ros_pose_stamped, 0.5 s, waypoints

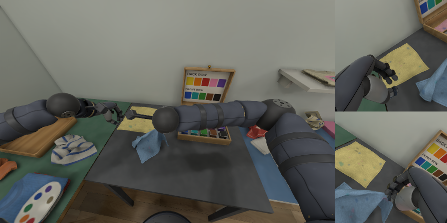R 468 76 974, 11 15 -98, 99 0 11, 0, tips 14 48 121, 22 52 124, 4 55 125, -10 43 56, -22 42 51. L 477 272 984, 7 -17 -98, -99 11 -9, 10, tips 14 -34 124, 24 -59 126, 6 -59 126, -10 -40 63, -21 -40 57. Base. Head 5 42. Camera 133 8 1371, 74 7 -67, 9 -100 0
right_pose: {position: {x: 0.4676, y: 0.0765, z: 0.9735}, orientation: {x: -0.701, y: -0.707, z: -0.094, w: 0.016}}
right_gripper: {position: 0.0000}
right_thumb: {thumb_x: 0.0140, thumb_y: 0.0481, thumb_z: 0.1207}
right_index: {index_x: 0.0220, index_y: 0.0522, index_z: 0.1243}
right_middle: {middle_x: 0.0041, middle_y: 0.0552, middle_z: 0.1246}
right_ring: {ring_x: -0.0101, ring_y: 0.0428, ring_z: 0.0558}
right_little: {little_x: -0.0220, little_y: 0.0420, little_z: 0.0509}
left_pose: {position: {x: 0.4772, y: 0.2718, z: 0.9837}, orientation: {x: 0.663, y: -0.743, z: 0.084, w: 0.030}}
left_gripper: {position: 0.0102}
left_thumb: {thumb_x: 0.0142, thumb_y: -0.0339, thumb_z: 0.1240}
left_index: {index_x: 0.0245, index_y: -0.0592, index_z: 0.1258}
left_middle: {middle_x: 0.0060, middle_y: -0.0590, middle_z: 0.1256}
left_ring: {ring_x: -0.0098, ring_y: -0.0404, ring_z: 0.0634}
left_little: {little_x: -0.0215, little_y: -0.0396, little_z: 0.0566}
base: {forward: 0.0000, left: 0.0000, turn_left: 0.000}
head: {pan: 0.088, tilt: 0.731}

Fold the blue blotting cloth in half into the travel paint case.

right_pose: {position: {x: 0.4592, y: 0.0413, z: 0.9456}, orientation: {x: -0.703, y: -0.706, z: -0.087, w: 0.022}}
right_thumb: {thumb_x: 0.0195, thumb_y: 0.0706, thumb_z: 0.1083}
right_index: {index_x: 0.0200, index_y: 0.0386, index_z: 0.1178}
right_middle: {middle_x: 0.0049, middle_y: 0.0398, middle_z: 0.1161}
right_ring: {ring_x: -0.0106, ring_y: 0.0423, ring_z: 0.0563}
right_little: {little_x: -0.0216, little_y: 0.0420, little_z: 0.0509}
left_pose: {position: {x: 0.4703, y: 0.2499, z: 0.9725}, orientation: {x: 0.665, y: -0.743, z: 0.067, w: 0.045}}
left_gripper: {position: 0.0298}
left_thumb: {thumb_x: 0.0153, thumb_y: -0.0239, thumb_z: 0.1241}
left_index: {index_x: 0.0239, index_y: -0.0690, index_z: 0.1255}
left_middle: {middle_x: 0.0060, middle_y: -0.0695, middle_z: 0.1254}
left_ring: {ring_x: -0.0097, ring_y: -0.0404, ring_z: 0.0660}
left_little: {little_x: -0.0215, little_y: -0.0390, little_z: 0.0594}
base: {forward: 0.0001, left: 0.0000, turn_left: 0.000}
head: {pan: 0.090, tilt: 0.732}
